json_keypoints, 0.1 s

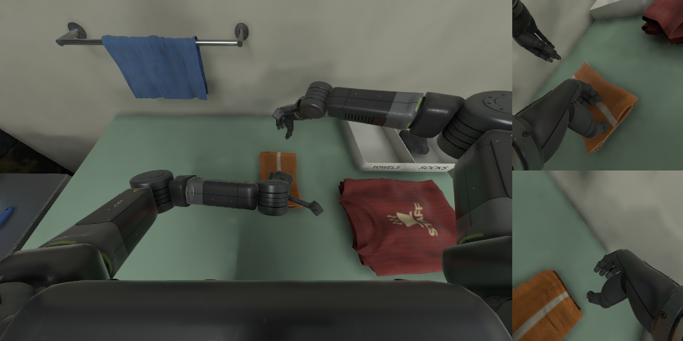R 573 -108 106, 0 -1 -100, 93 37 0, 43, tips 14 18 124, 21 76 126, 4 76 126, -13 77 122, -28 78 110. L 341 -91 30, 2 -1 -100, -94 35 -2, 44, tips 15 -17 124, 21 -77 125, 4 -77 125, -13 -78 122, -28 -79 109. Base. Head 0 54. Camera 83 -1 575, 55 0 -84, 0 -100 0
{"right": {"points": [572.7, -106.7, 226.3, 543.7, -119.4, 106.3, 602.1, -95.8, 106.2], "thumb": [14.5, 18.1, 124.4], "index": [20.9, 76.1, 125.8], "middle": [3.9, 76.2, 125.9], "ring": [-12.7, 76.7, 121.7], "little": [-27.7, 78.0, 109.7]}, "left": {"points": [338.2, -89.9, 149.8, 310.9, -79.2, 29.0, 371.2, -102.0, 30.6], "thumb": [14.5, -17.2, 124.1], "index": [21.2, -76.5, 125.4], "middle": [3.9, -76.8, 125.5], "ring": [-12.9, -77.5, 121.8], "little": [-27.7, -79.3, 109.3]}, "base": [0.0, 0.0, 0.000], "head": [0.000, 0.951]}

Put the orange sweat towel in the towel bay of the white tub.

{"right": {"points": [572.7, -107.0, 226.3, 543.8, -119.7, 106.3, 602.3, -96.1, 106.3], "thumb": [14.5, 17.8, 124.5], "index": [20.9, 75.3, 125.8], "middle": [3.9, 75.4, 125.8], "ring": [-12.6, 76.9, 121.7], "little": [-27.6, 78.2, 109.7]}, "left": {"points": [338.0, -89.6, 139.8, 310.6, -78.9, 19.0, 371.0, -101.8, 20.6], "thumb": [14.8, -17.8, 124.2], "index": [21.2, -76.2, 125.4], "middle": [3.9, -76.4, 125.4], "ring": [-12.9, -76.9, 121.8], "little": [-27.7, -79.5, 109.2]}, "base": [0.0, 0.1, 0.000], "head": [-0.001, 0.950]}
